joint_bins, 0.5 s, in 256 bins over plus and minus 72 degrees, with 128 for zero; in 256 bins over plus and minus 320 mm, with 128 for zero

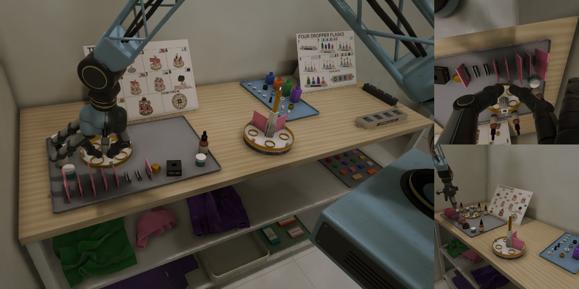R joints -31 48 2 92 -13 29 -24, 727 408 129, 21 4 -98, 37 92 11, 8, tips 0 -17 176, 30 122 159, 0 15 178, -30 125 157. Torso joints 583. Camera 40 601 684, 60 -53 -60, -60 -79 10

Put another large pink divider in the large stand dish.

129 134 135 121 124 129 115 13 128 128 128 128 128 128 128 128 128 128 128 128 128
